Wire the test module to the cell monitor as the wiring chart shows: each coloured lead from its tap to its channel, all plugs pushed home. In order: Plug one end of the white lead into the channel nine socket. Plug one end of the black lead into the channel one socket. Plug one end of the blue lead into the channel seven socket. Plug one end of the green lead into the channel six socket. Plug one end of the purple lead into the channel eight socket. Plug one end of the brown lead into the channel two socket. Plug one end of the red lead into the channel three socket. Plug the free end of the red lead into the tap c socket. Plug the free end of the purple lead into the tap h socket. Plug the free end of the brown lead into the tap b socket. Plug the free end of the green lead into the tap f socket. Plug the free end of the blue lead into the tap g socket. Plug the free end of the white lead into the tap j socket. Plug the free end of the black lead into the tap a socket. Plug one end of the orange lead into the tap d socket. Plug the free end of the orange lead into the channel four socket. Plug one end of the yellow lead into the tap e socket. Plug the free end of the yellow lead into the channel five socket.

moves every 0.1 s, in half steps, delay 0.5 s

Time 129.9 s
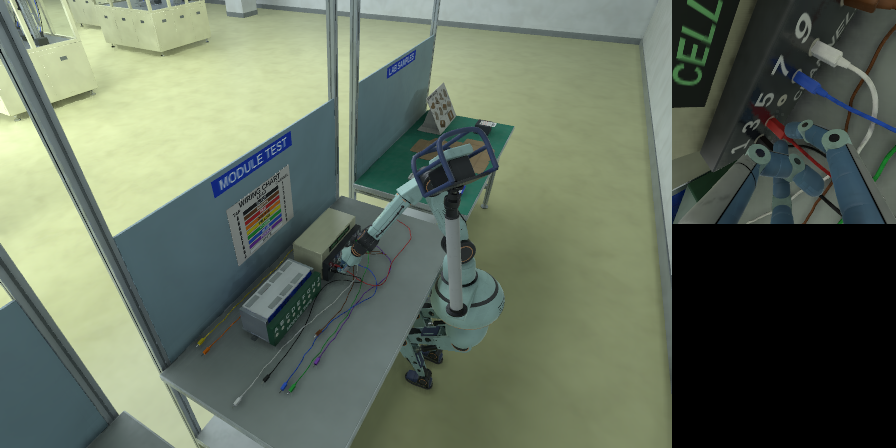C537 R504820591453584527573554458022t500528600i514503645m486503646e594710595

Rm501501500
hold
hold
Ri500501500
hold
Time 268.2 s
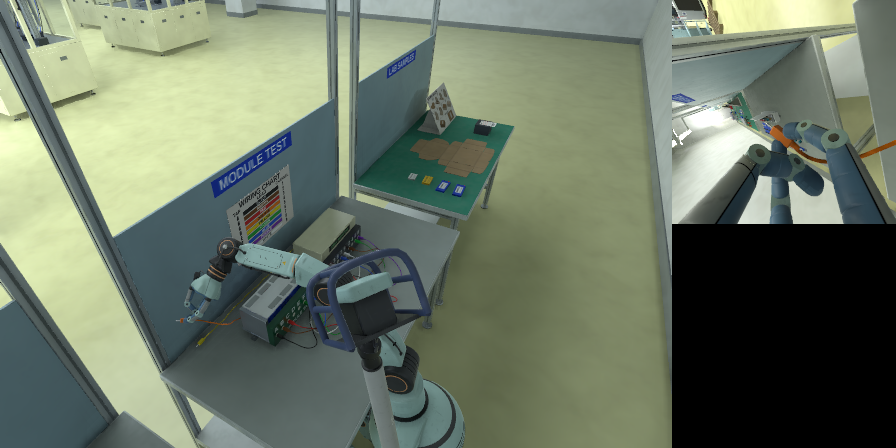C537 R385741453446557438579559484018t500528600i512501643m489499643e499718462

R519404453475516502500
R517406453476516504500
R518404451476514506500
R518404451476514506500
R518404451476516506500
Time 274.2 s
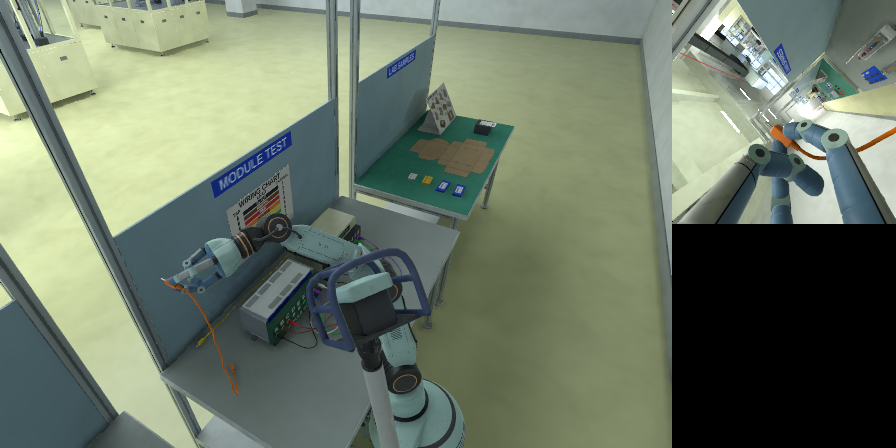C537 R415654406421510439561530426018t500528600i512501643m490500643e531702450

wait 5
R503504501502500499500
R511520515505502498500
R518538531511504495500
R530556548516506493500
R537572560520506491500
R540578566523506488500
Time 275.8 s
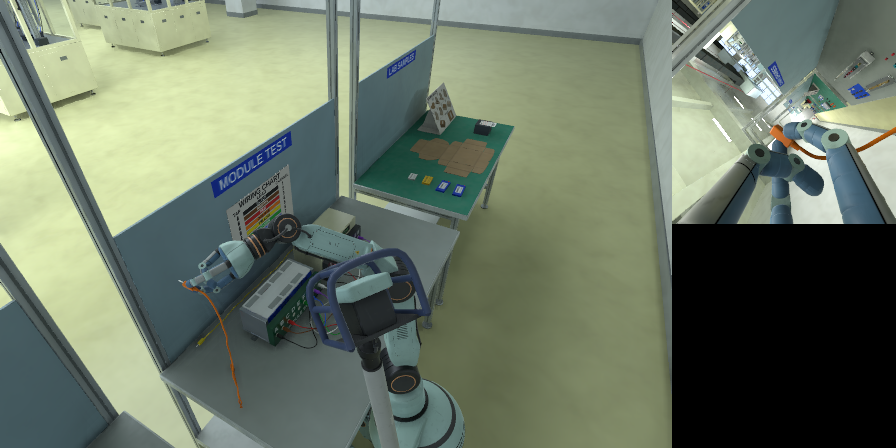C537 R420666416420520444559536428018t500528601i512501643m490500643e543701451

R540582566524508485500
R540580566524508485500
R537580565521508484500
R537580565521508484500
R537580565521508484500
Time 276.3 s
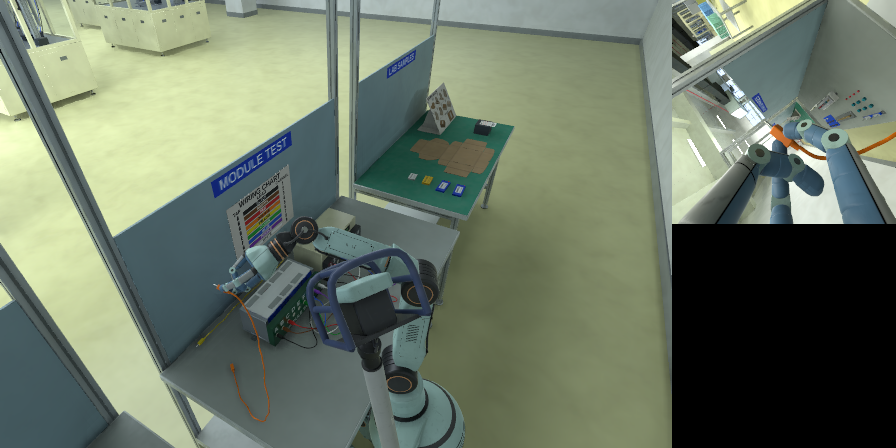C537 R431689434419539456558544432018t500528600i512501643m490500643e559700446

R539580564523508483500
R539582564523508483500
R537582565521508484500
R537582565521508484500
R537582565521508484500
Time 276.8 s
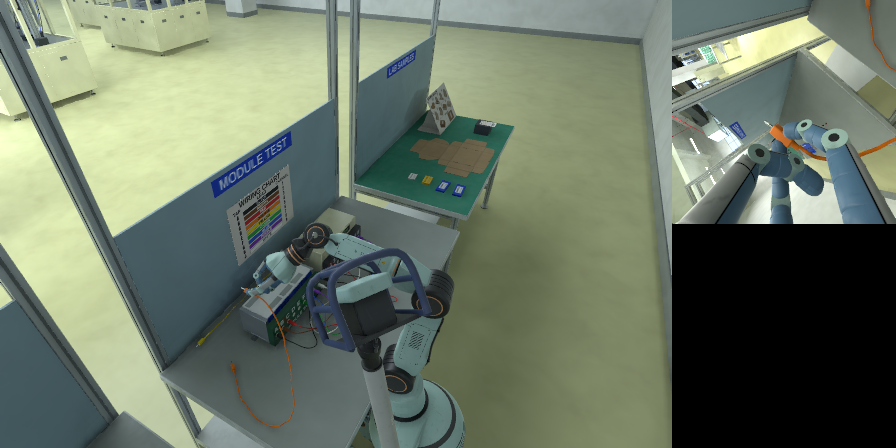C537 R441711451422556471560550437018t500528601i512501643m490500643e566701437

R539580564521508482500
R540582566522508481500
R537582565521508482500
R536580563521508482500
R536582563521508482500
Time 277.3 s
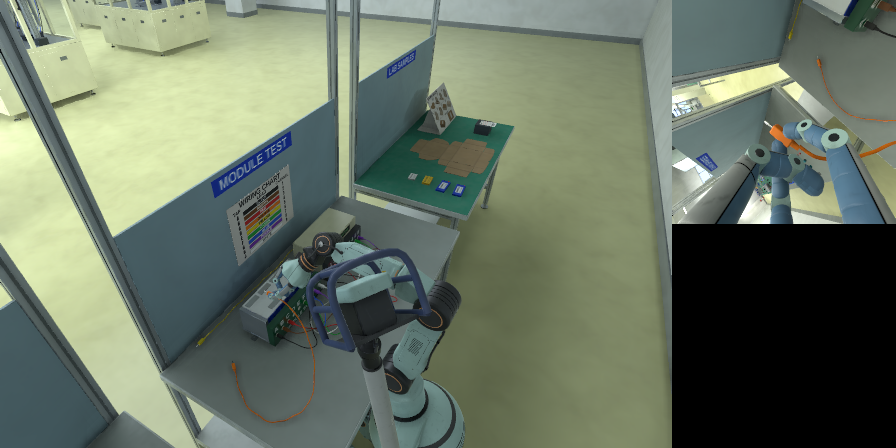C537 R452734469429570489562554444018t500528600i512501643m490500643e566702428

R536582563521508482500
R534584564521508482500
R534584564521508482500
R530588559515506485500
R524592555510504489500
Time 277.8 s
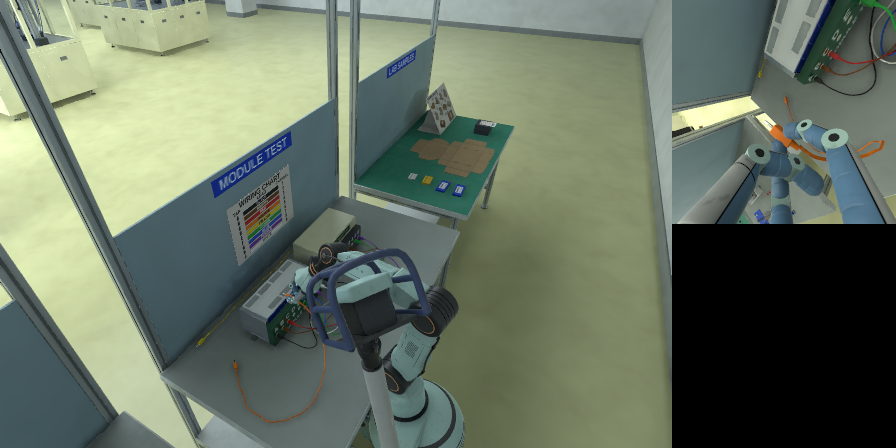C537 R462757487441580507567554449018t500528601i512501643m490500643e562702424

R512598547507504495500
R500604539504502498500
R488606527
R478606519
R472594516
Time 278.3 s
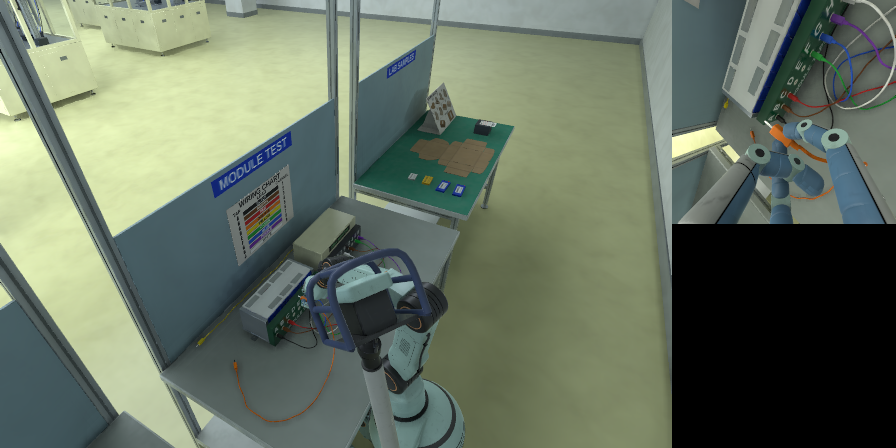C537 R472780504454585524572552454018t500528600i512501643m490500643e555701427

R471578515
R473560514
R477540512
R485520506
hold
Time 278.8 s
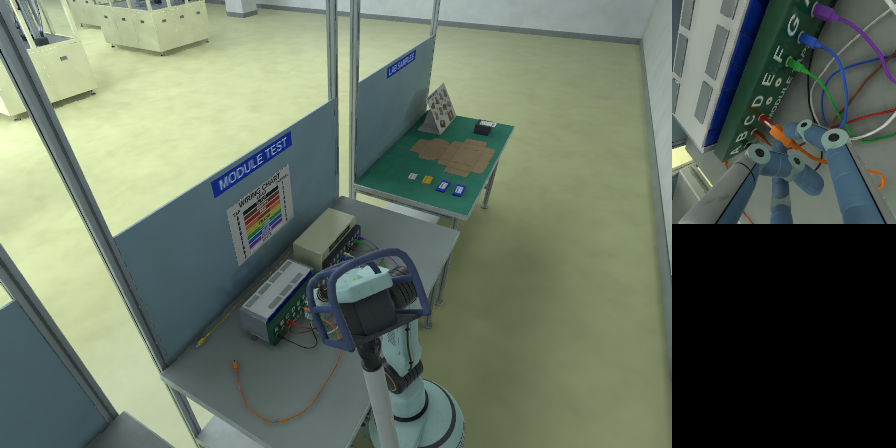C537 R471808514457586527573551454018t500528601i512501643m490500643e540701443

R498500501
hold
hold
R488496503498496496500
R482496510496494491500
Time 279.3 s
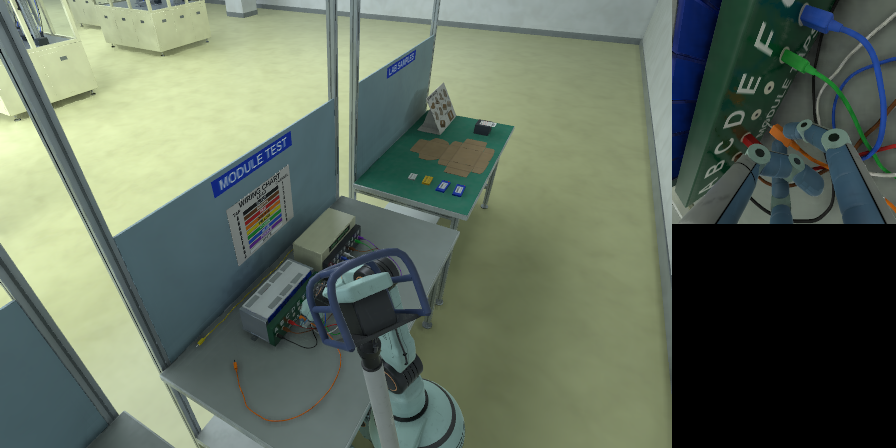C537 R465822517457586527573551454018t500528600i512501643m490500643e529704456

R485500511497496493500
R492500506
R493498503
R493500505
R495500504
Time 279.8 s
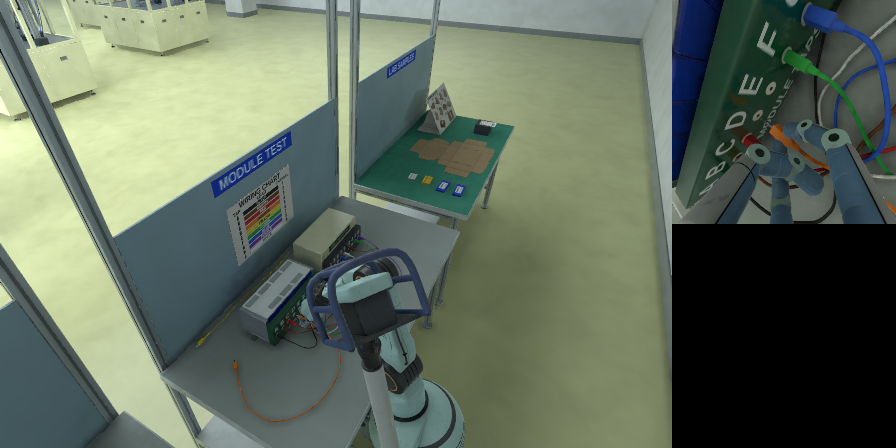C537 R464822517457586527574551455018t500528601i512501643m490500643e528704456

R496500502
R498500501500500500500
hold
R498500501
R495500502499500498500
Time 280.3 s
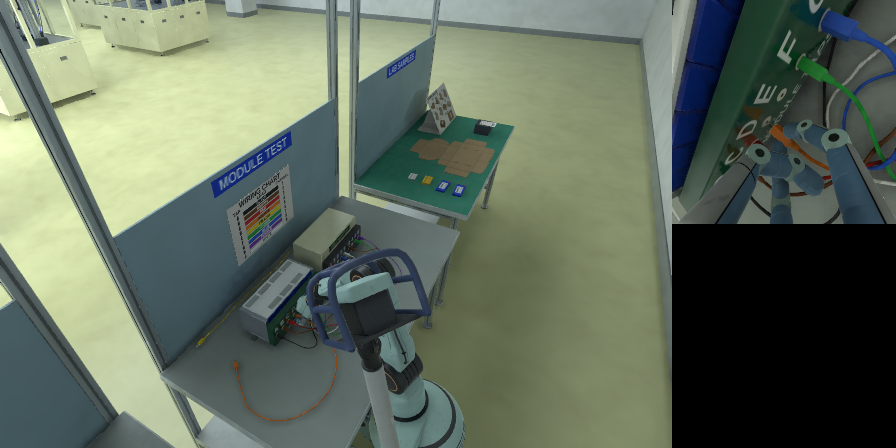C537 R461822519459588525576547456018t500528600i512501643m490500643e526705458

R490500507
R488500507
R488498507
R488498507
R486498508
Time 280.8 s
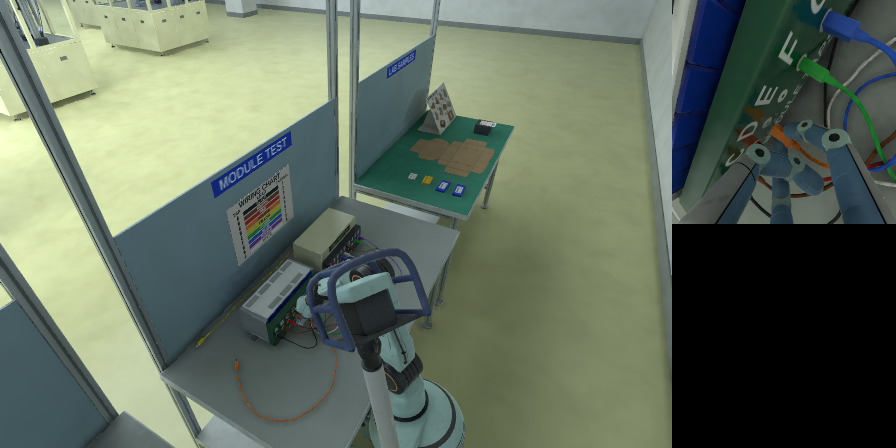C537 R461822519459588524576547455018t500528601i512501644m490500643e526705458

R484498509
R482500510
hold
Rt500500502
R499504503
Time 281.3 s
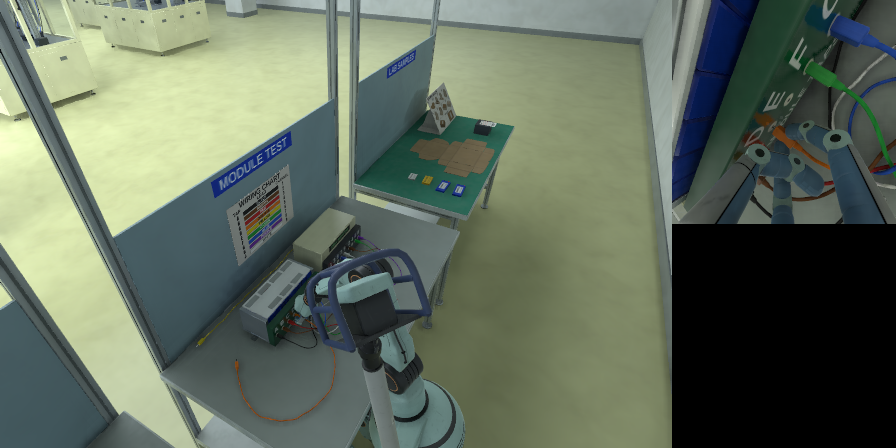C537 R459821520460589524576546455018t500528600i512504644m490503643e525706460

R505506498t500499499
hold
Ri483496491m516497491
Ri483498492
hold
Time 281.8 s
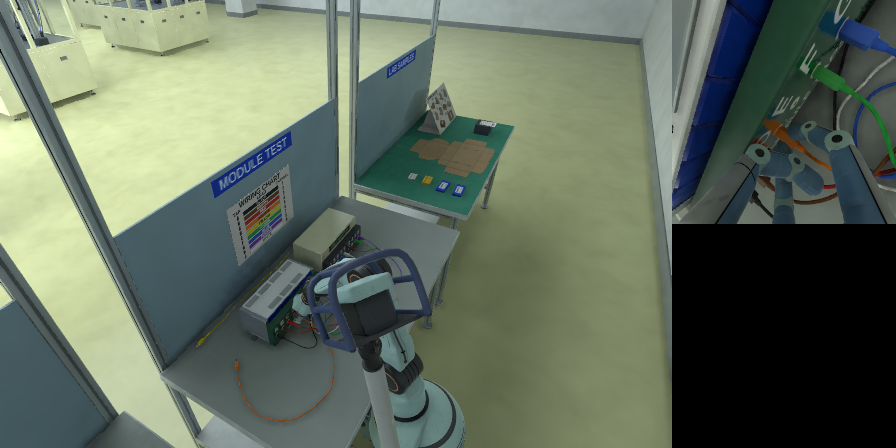C537 R457821521460589524577546455019t500528601i513506644m490505643e524706460

R500502500t500501501i501502498m498503498
Rt500501502i508504499m492505499
Ri508505499m492505499
Ri509505499m492504498
Ri503502500m490504499
Rt500500499i499500501m488504502
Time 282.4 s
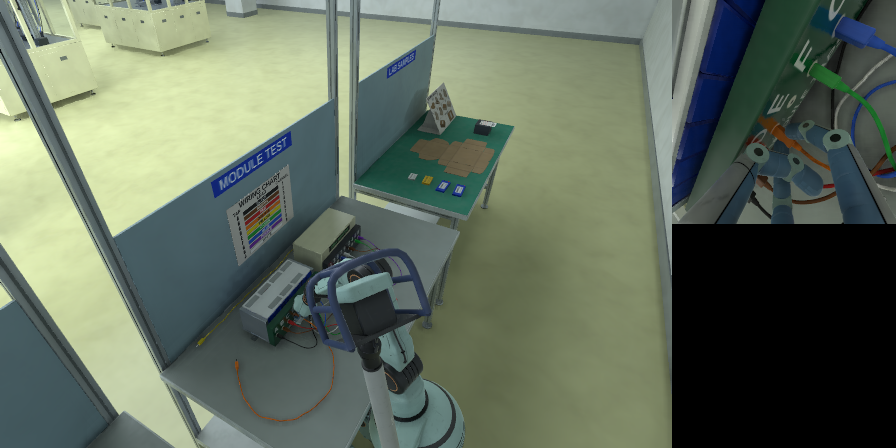C537 R458821521460588524576547455017t500527600i512503644m490502643e524706460

Rt500500498i497498501m487505505
Rm494501505
Rm500498503
Rt500500501m505496502
Rm507495501
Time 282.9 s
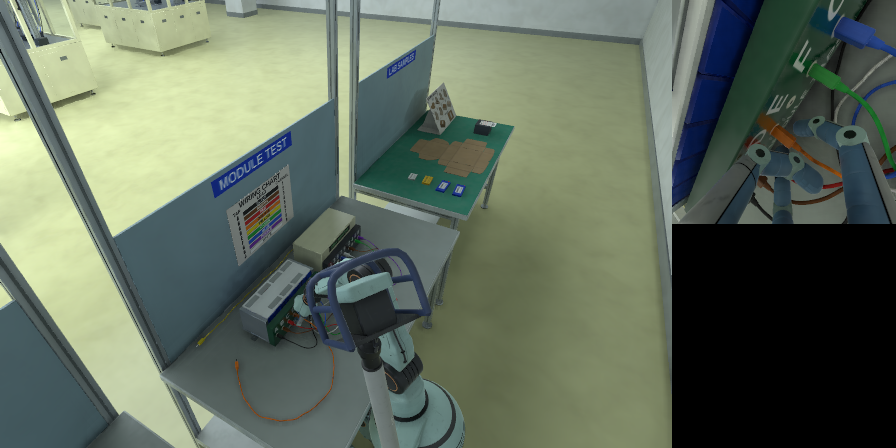C537 R458822521460588524576547455030t500528602i521508642m484506639e524706460

Rt500500502m506495501
Rm503496500
R500498500m498498499
R503480492m493501498
R506464480499502503500m491502498
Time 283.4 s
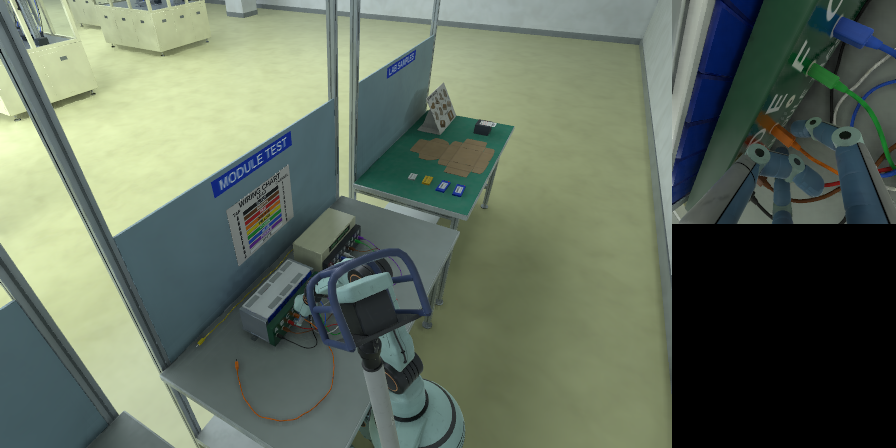C537 R459821521460589524576546455029t500528600i519507643m482507643e525706460

R502462454502506510500i499501501m493505500
R496470430504512518500i498501502m500504503
R484476413506516524500i497501503m505502503
R474482406507516525500t500500499m506500502
R460488408505514522500i498501501m504500502
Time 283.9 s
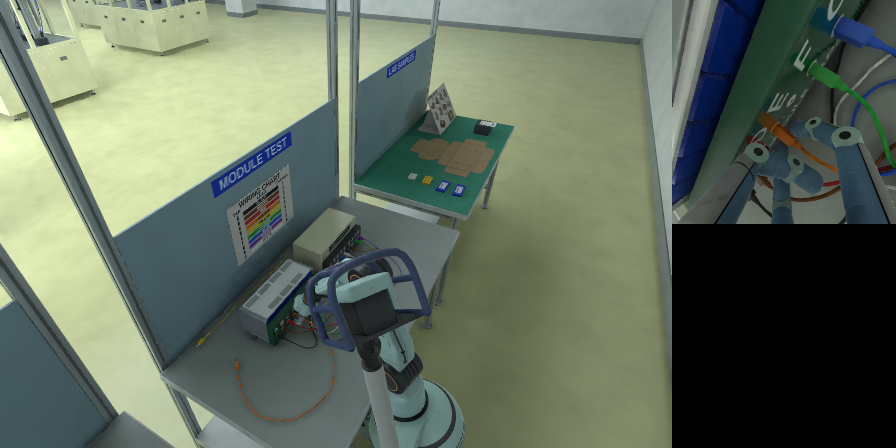C537 R459820520460589524576546455026t500529602i518507643m485504642e526705459

R444492413504512518500t500500501e506498508
R430496419503514512500t500500501e489512514
R426504425503516507500
R418502438502522504500
R412512444501526497500
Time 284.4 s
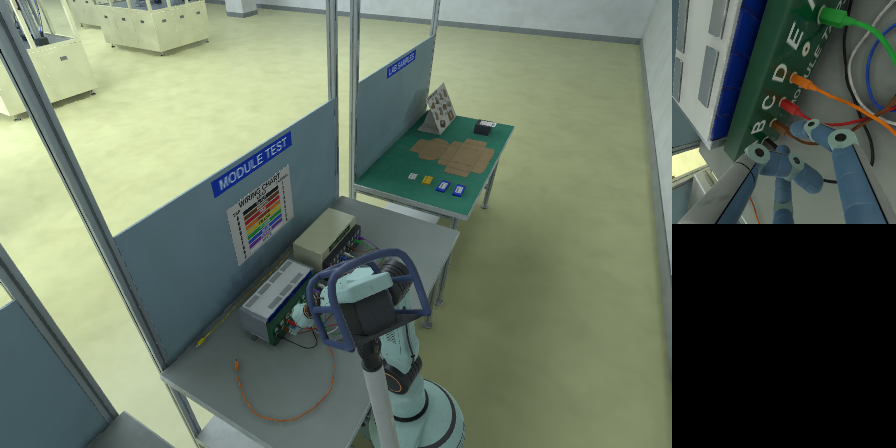C537 R456812502449580532562560450027t500528602i516508646m483508645e538701447

R414518453501530493500
R420520463501534493500
R427520473499534494500
R432522479497534493500
R437524486495532493500
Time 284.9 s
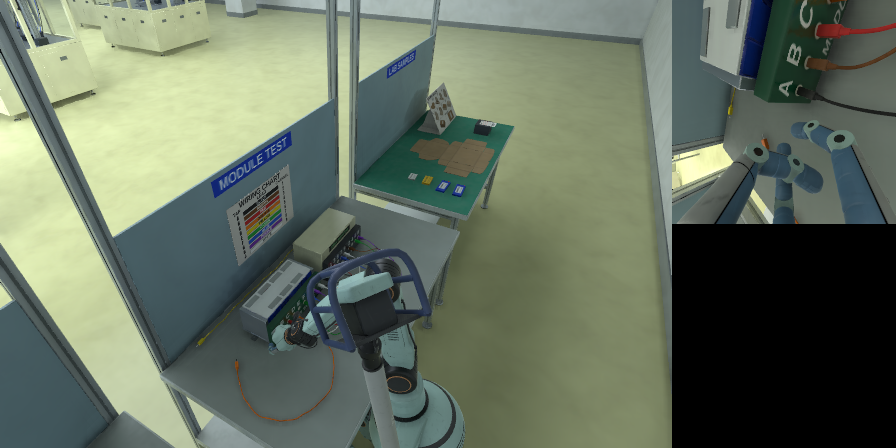C537 R438812481448573544547568443026t500529603i515509646m485509646e530703451

R442524486495532493500
R446528486495524493500
R451534489497514497500
R469536494
R488534497
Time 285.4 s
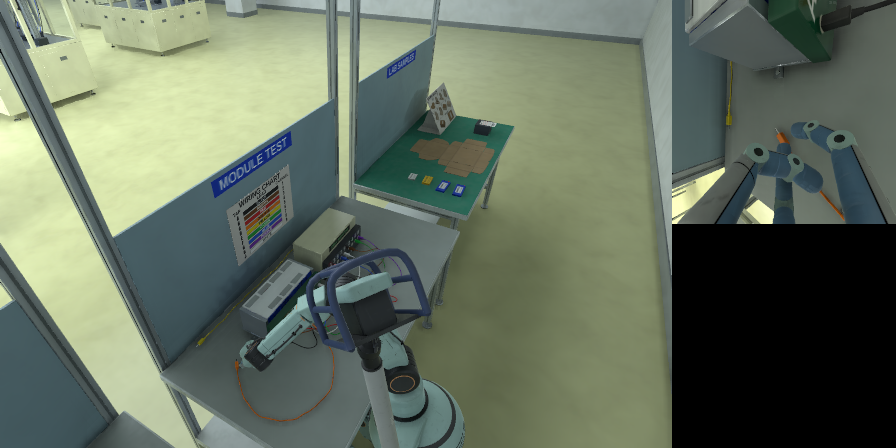C537 R418817472469577556532564430026t500528603i515509646m485508646e502713447

R497520499500500500500
hold
hold
R500500500
R500502500
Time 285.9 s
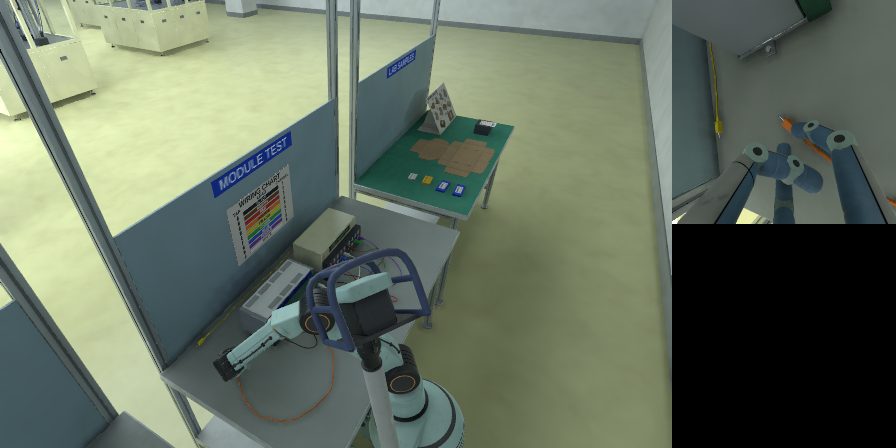C537 R405825469484580558521560423026t500528603i515509646m485508646e485726444

R499504503500502500500
R499508507
R498514510500502500500
R497516512
R498514510
R500510504
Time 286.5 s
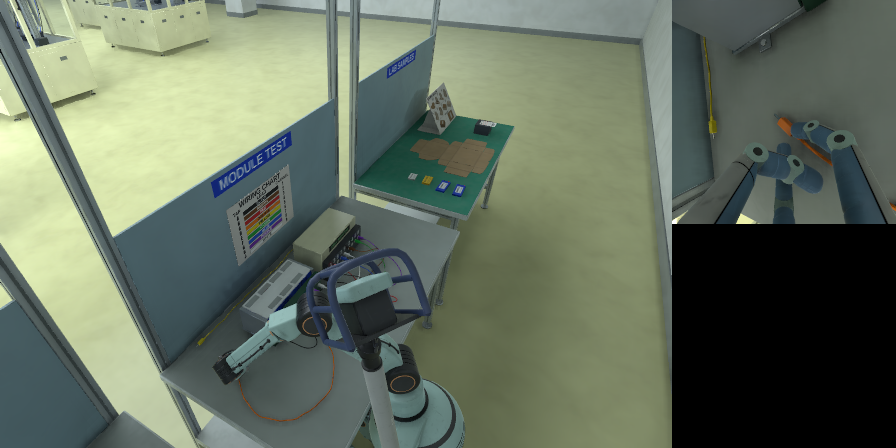C537 R405828469484580558521560423026t500529603i515509646m485508646e484728444

hold
R500502500
hold
hold
R500502500i499500501
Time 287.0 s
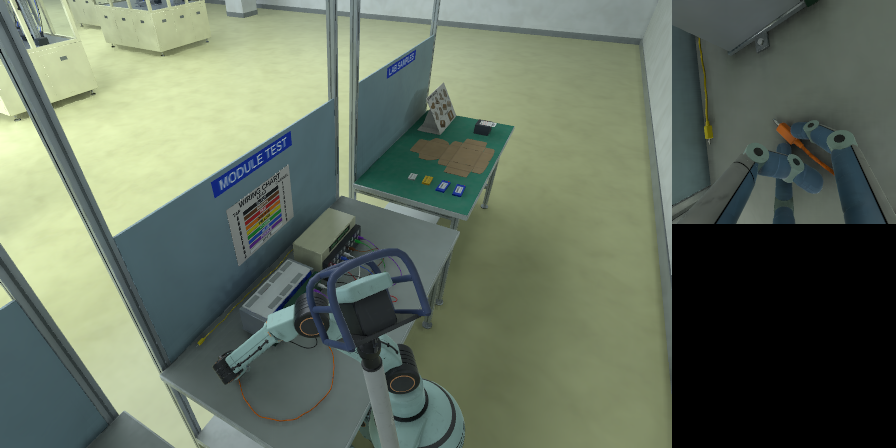C537 R404831471485580558520560423026t500529603i515509646m485508646e482730445

hold
R500504500m500500501
Ri500502501m500501501
Ri501503501m499502502
Ri502505501m499503502
Ri492498500m508497500
Ri483492490m517492490
hold
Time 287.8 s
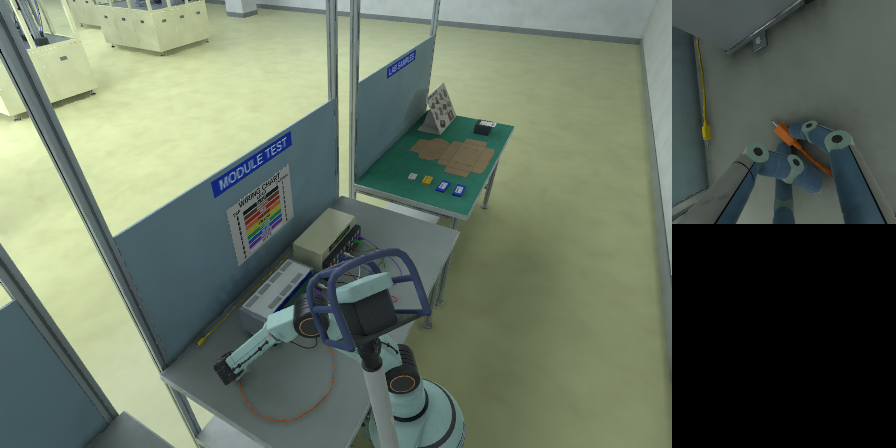C537 R404832471485580558520560423025t500529603i514507647m485508646e482730444

Ri486495491m515496491
Ri486500493m514500493
Rm513501494
Rt500500499
Rt500500498
Rm514499493
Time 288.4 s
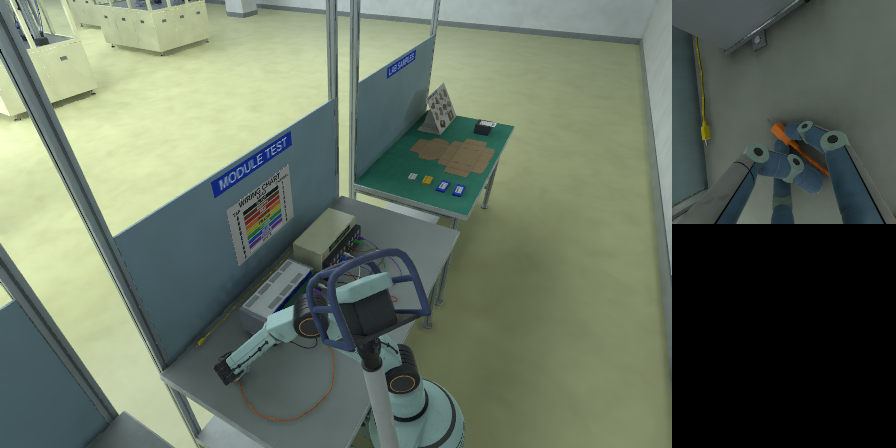C537 R404832471485580558520560423018t500529603i511502645m489502645e481730444

hold
hold
hold
Rt500500502i482493489m518494489
Ri482494489
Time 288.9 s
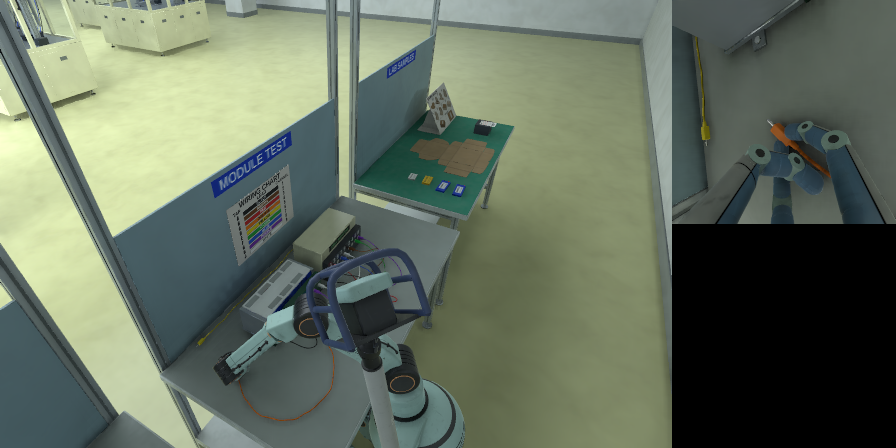C537 R404832471485580558520560423019t500528601i511503645m488503645e482730445

hold
Ri483497490m518498490
Rt500500498i483498491m518499491
hold
hold
hold
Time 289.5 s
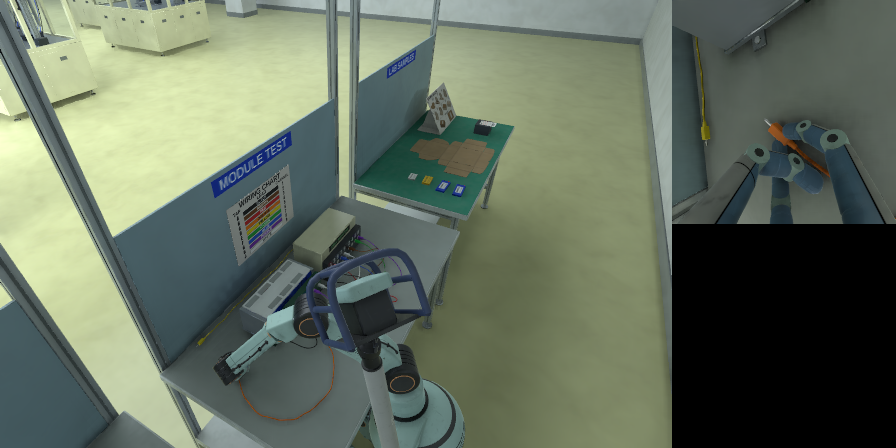C537 R404832471485580558520560423018t500528602i511501644m489500644e482730445

hold
R510476498
R523450499501498502500
R547432503500492504500
R565426509498484505500
R577426517497478508500
R582430523499476512500
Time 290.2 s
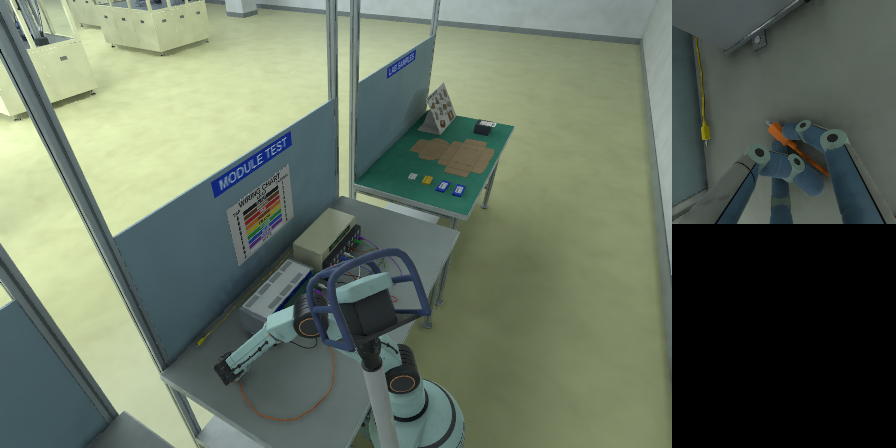C537 R404832471485580558520560423018t500528601i511500644m489500643e482730445

R585438535500478511500
R586450547500480509500
R584466562501486508500
R579478570503492507500
R576490578502496505500
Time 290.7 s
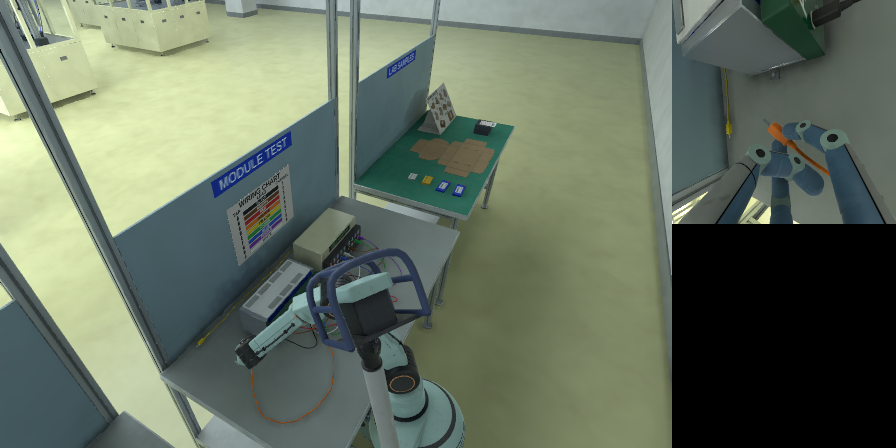C537 R420814473472579554527561425018t500528601i511500644m489500643e502714448

R573498582501498502500
R572500584503500501500
R570500585504502500500
R569502583
R570502585504504498500
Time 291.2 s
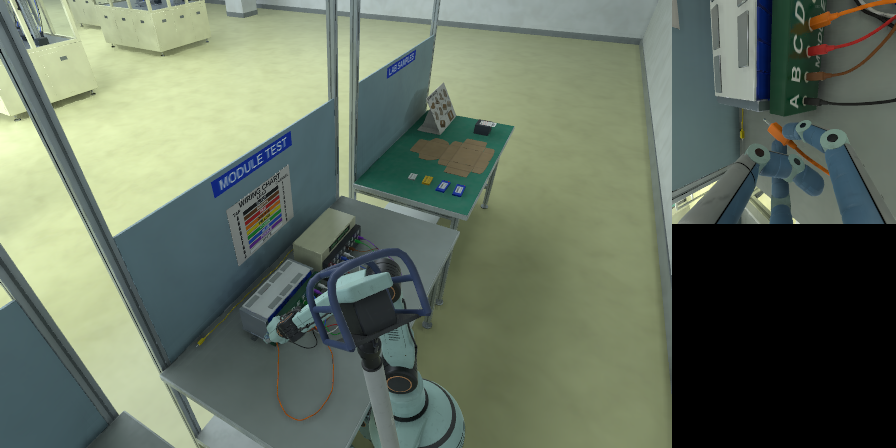C537 R442803489457575550531565430018t500528601i511500644m489500643e533702450

R570500585504504498500
R569498583503504497500
R570498585503504497500
R570500585501504497500
R571500587500504496500
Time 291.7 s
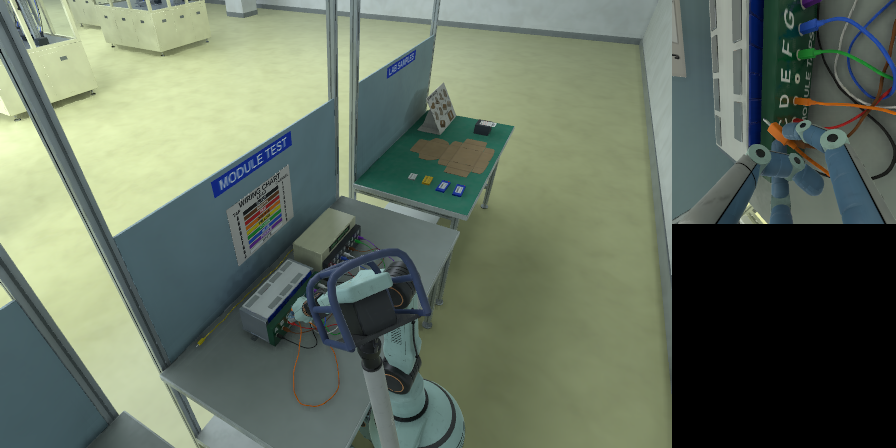C537 R461804512456574552531566432018t500528601i511500644m489500643e543700445

R570496585500502496500
R569498583498500496500
R570498585497500497500
R571498587497498497500
R572498584498496496500
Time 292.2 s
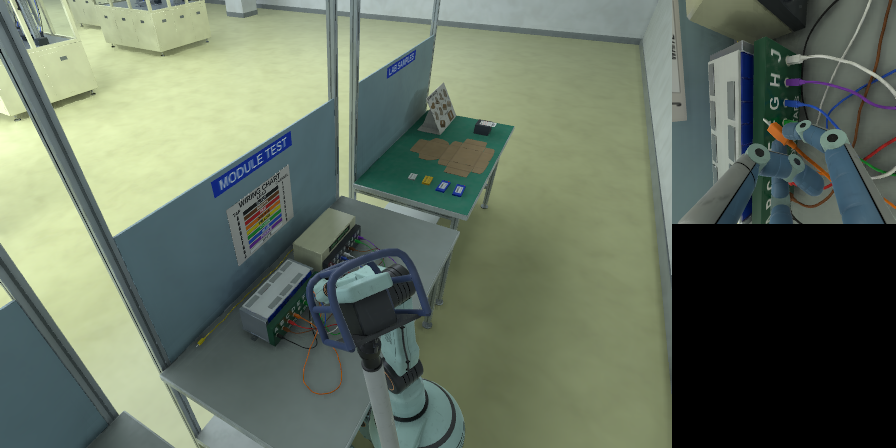C537 R480804535459574554531567432018t500528601i511500644m489500643e538701444

R572498584498494496500
R572498584497492497500
R573498586497488497500
R572500584498488496500
R570500585498486496500
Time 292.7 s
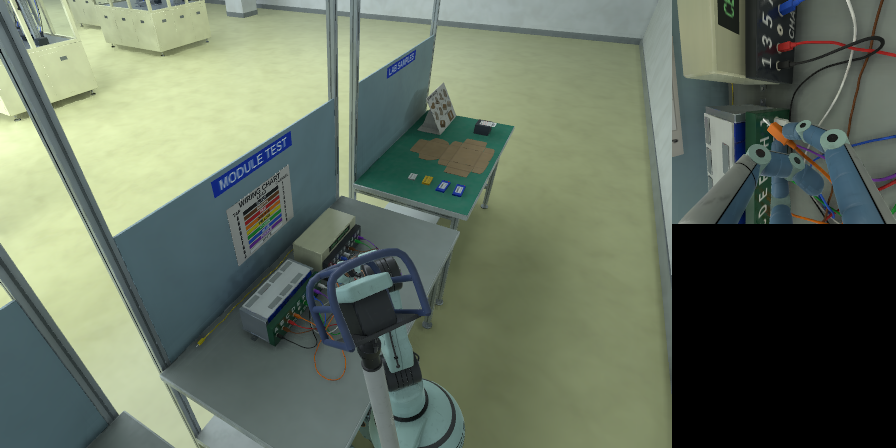C537 R499803558460576551534564431018t500528601i511500644m489500643e532703456

R571500587498484496500
R568502590499482494500
R562508591499478494500
R550518594501476493500
R537528600503472492500
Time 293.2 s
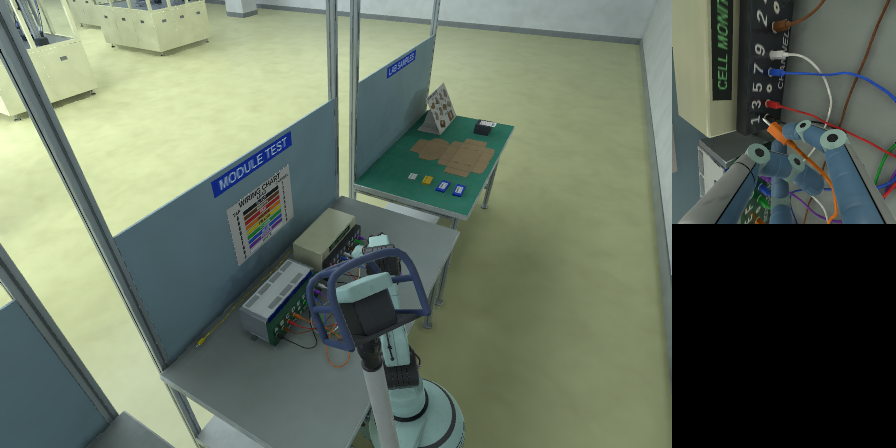C537 R518803581458579544543560433018t500528601i511500644m489500643e535709477

R516538598503468492500
R500548590505468491500
R486552574506478493500
R478550555503490497500
R475542537502496499500
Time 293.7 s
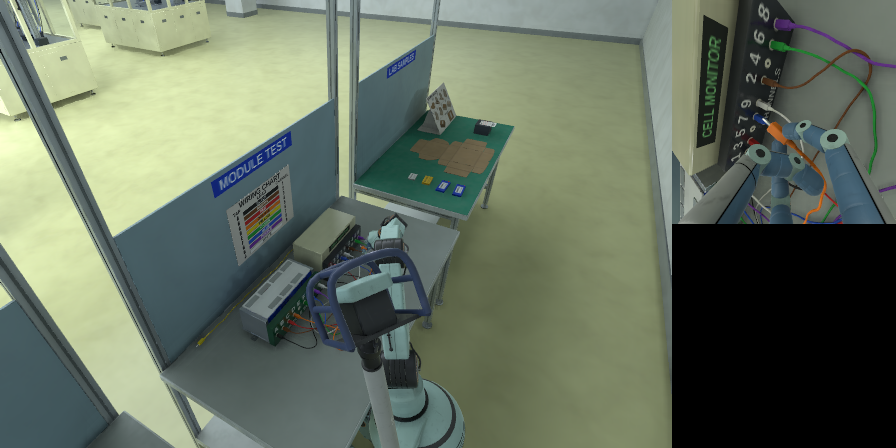C537 R534805606455583534560556443018t500528601i511500644m489500643e545723502

R477536521
R484518509
R495504502
hold
hold
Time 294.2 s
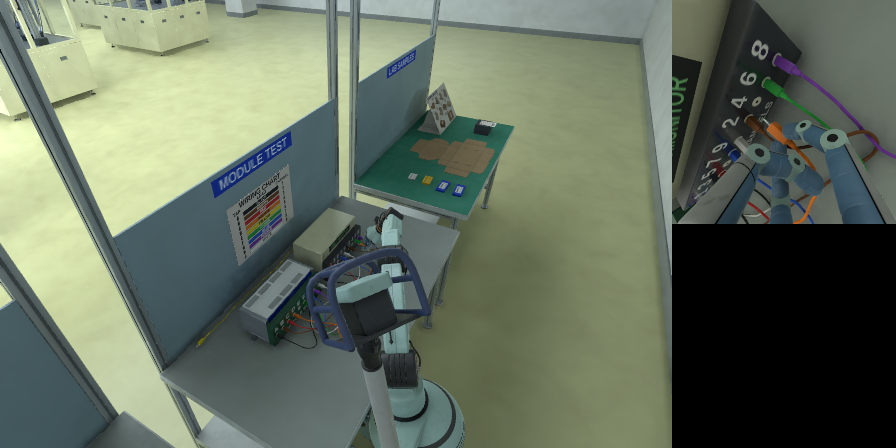C537 R532818625454585525574552457018t500528601i511500644m489500643e551750524

R490496507498496495500
R481494512495494489500
R485498511
R492500506498500496500
R493500505
R492500506
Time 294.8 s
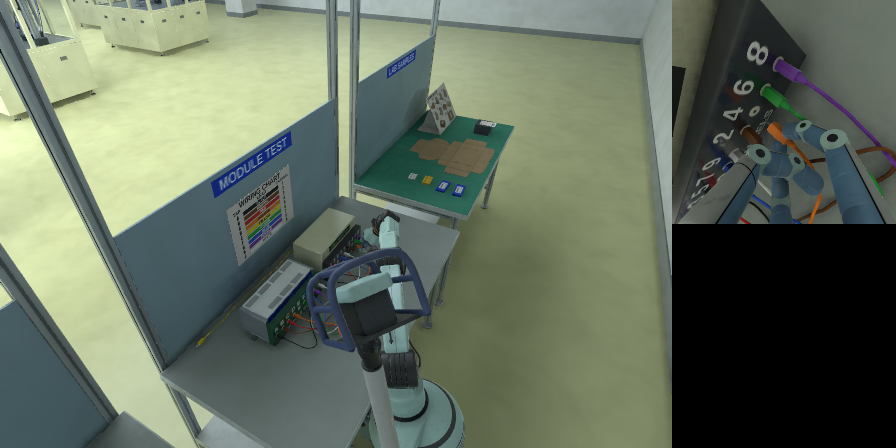C537 R530822627454585526573553458018t500528601i511500644m489500643e550755526

hold
R498500501
R498500501
hold
hold
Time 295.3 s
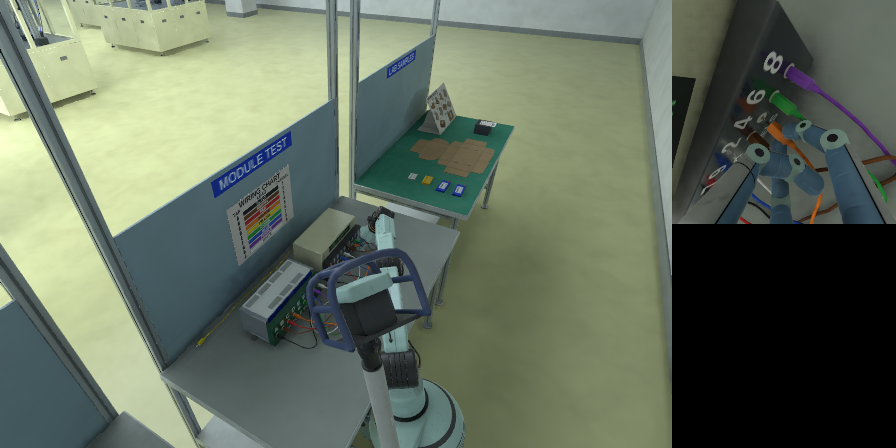C537 R526821629458588522577548458018t500528601i511500644m489500643e549761529

hold
R493500503
R487498506
R485498506
R485498506
R484498509
R482500510
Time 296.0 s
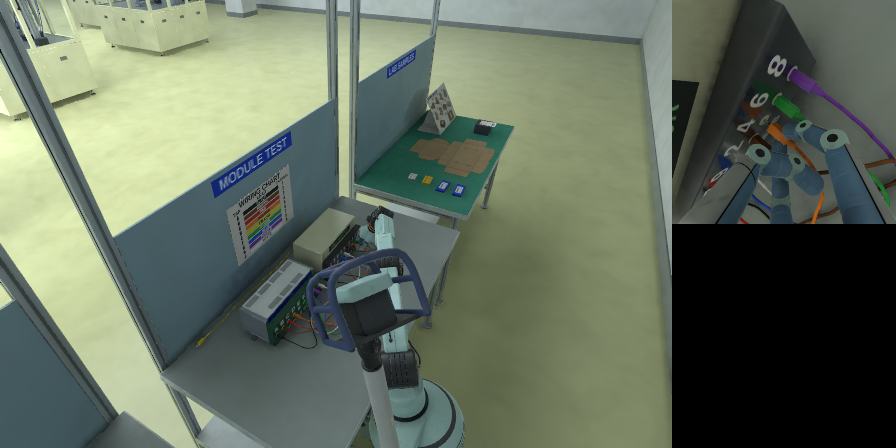C537 R526821630458588522577548458018t500528601i511501644m489500643e548762529

R481500511501498502500
R481500511
hold
hold
R496506500
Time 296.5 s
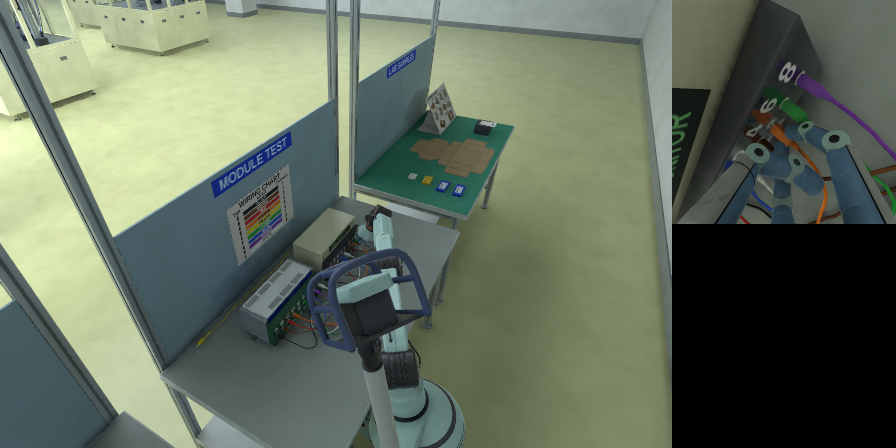C537 R523820631458588522577547458019t500528601i511504644m489504644e548766531

R502508495
R503508497t500500501
Rt500500502i483494491m517496491
Ri483496491
hold
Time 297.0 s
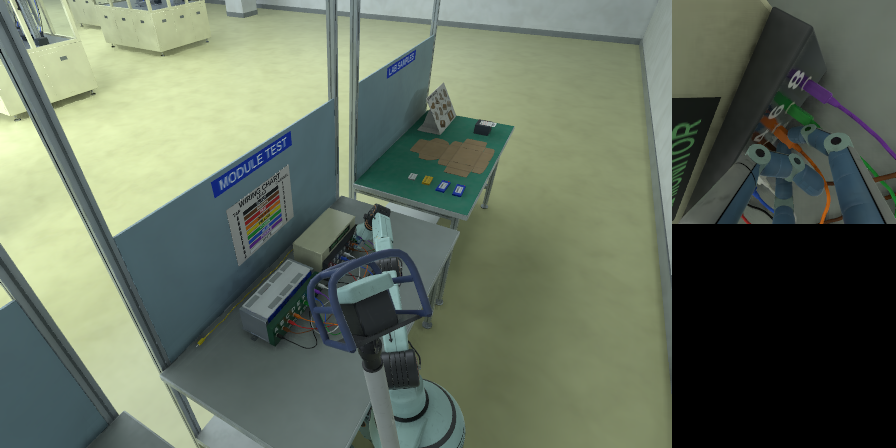C537 R522820632458588522577548458021t500528601i510508645m488507645e548771532

Ri501502498m499502498
Rt500500498i508504499m492505499
Ri508504499
Ri509504499m492504499
Ri512504501m488504501
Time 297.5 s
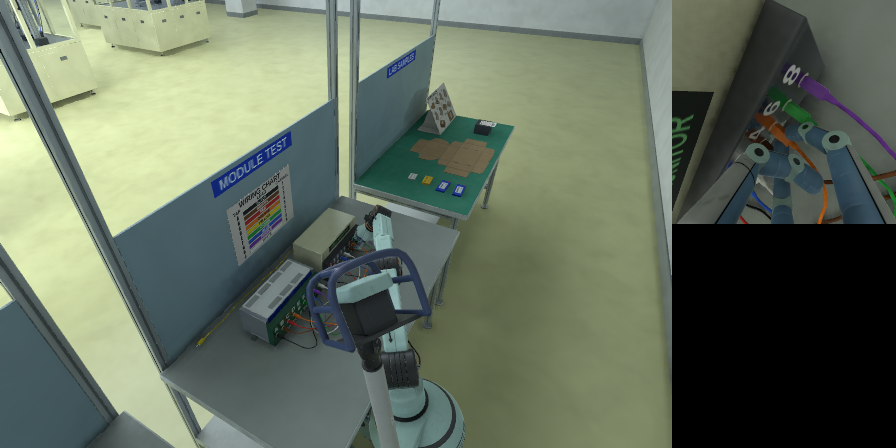C537 R523820631457588522577548459018t500528602i510504644m488503644e548766531

Ri515504504m487503503
Rt500500501i514501505m487501505
Rt500500502i508496504m493497504
Ri504493503m498493503
Ri500490502m501490502
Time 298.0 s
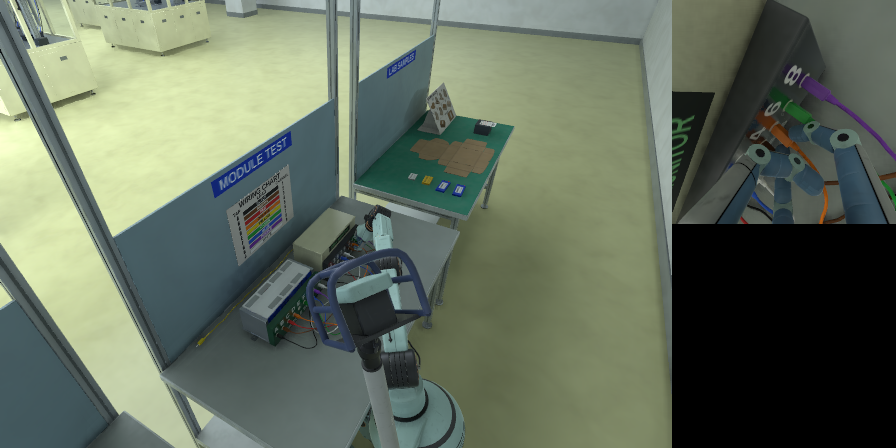C537 R523820631457588522577548459025t500528601i514508641m484507642e548767531

Ri499490501m503490501
R492504501i500492501m504492499
Ri503495501m502497498
Ri506498501m499503497
R495498502i510502500m494508499
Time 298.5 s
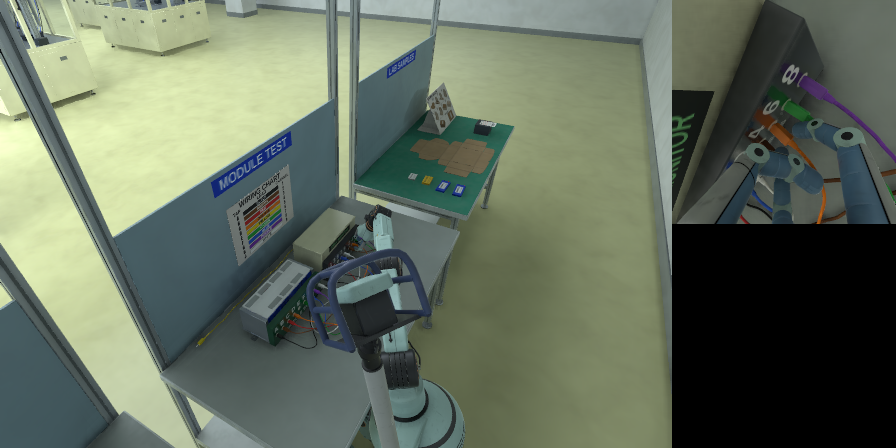C537 R523820631457588522577548459030t500529602i518508643m480508644e548766531

R500478496i510503499m495509499
R507456486498502501500i509503498m493510500
R508440474496510506500i506504500m494505502
R506436465496518511500i497502502m500499503
R504440459494526516500t500500498i493500502m505496502
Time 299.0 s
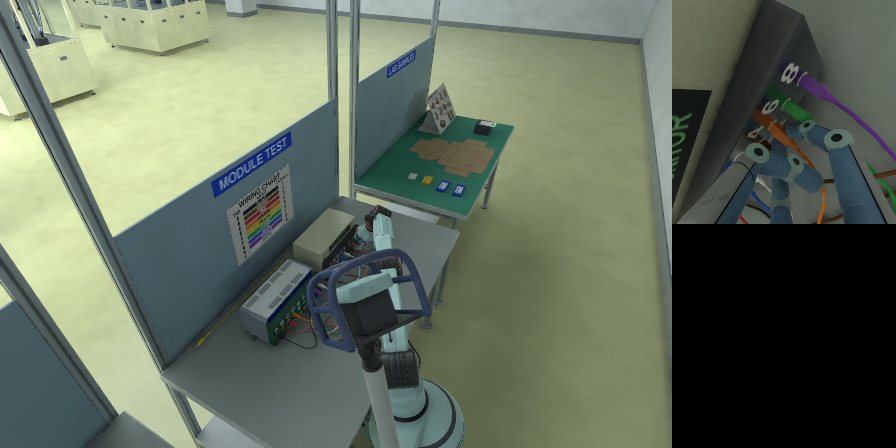C537 R523820631457588522577548459021t500528603i513504644m487502643e548766531

R503442457493530518500i493499502m506496502
R496446456491532519500i495499502
R488450453491530519500
R476458449491530519500t500500501i499500501
R466466447492530521500
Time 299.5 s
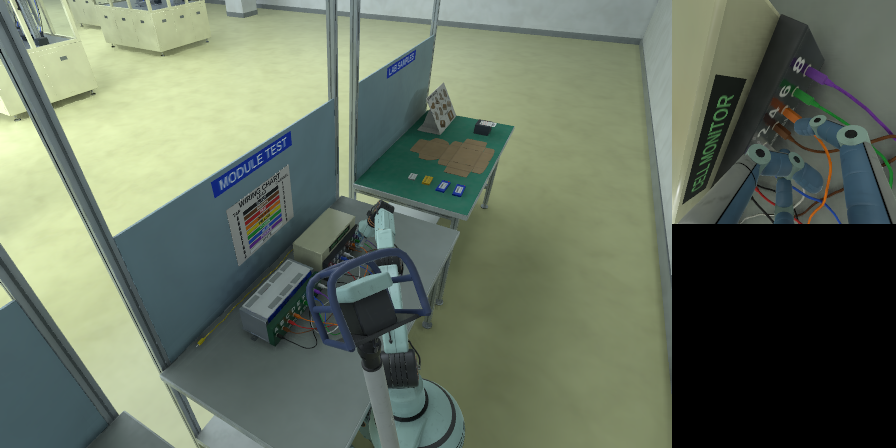C537 R524809626455586524572551452035t500528603i522509644m479512644e547752525

R454476446490530522500t500500502
R446484445487528521500t500500501
R439492446487528521500
R435498446487528521500
R433500446487526521500
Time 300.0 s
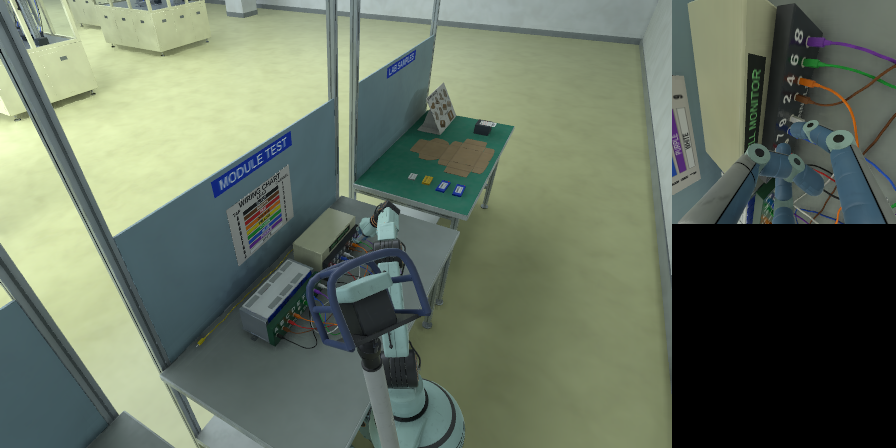C537 R522795614448579532545557431026t500529601i515508647m485508646e544730509

R430502445485526522500
R428502444485528522500
R427502442485526522500
R424502441484526522500
R421502439483526521500
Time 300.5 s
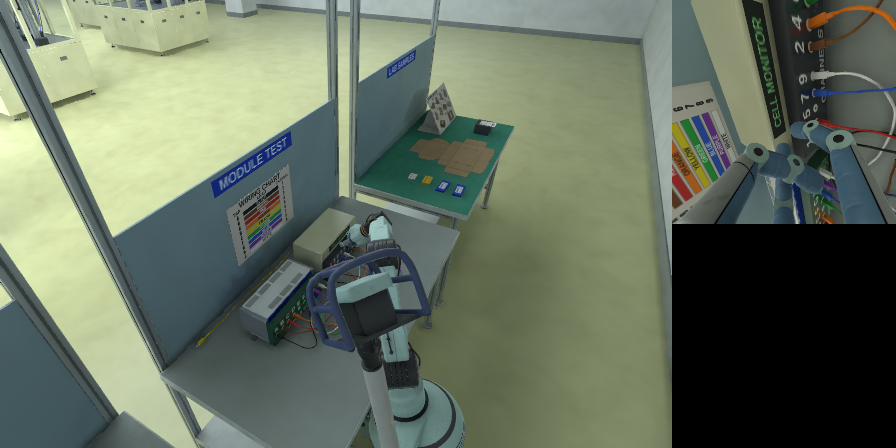C537 R507791599442572540512555417026t500529602i515508647m485508646e537717494

R420502437483524521500
R419502435481524521500
R417502436481524521500
R416502437481522521500
R412502434479522522500
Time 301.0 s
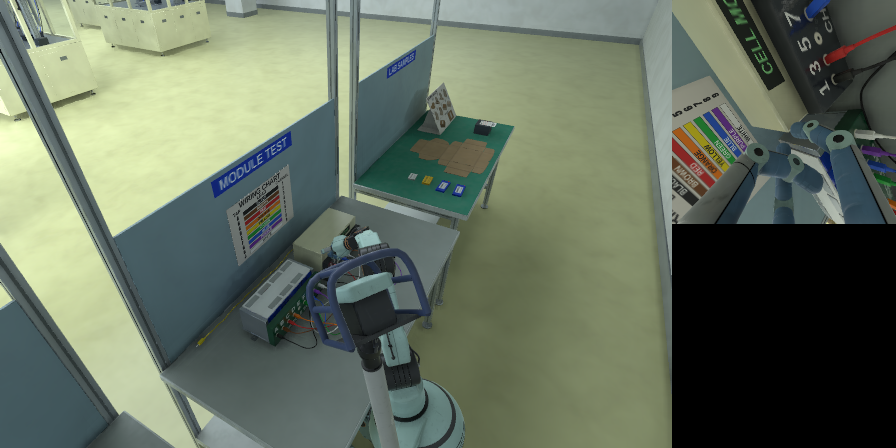C537 R487791584439565545479542412026t500529602i515508647m485508646e531711479

R414502433478522520500
R414502433476522519500
R414502433476520519500
R413502435476520519500
R415502435473520518500
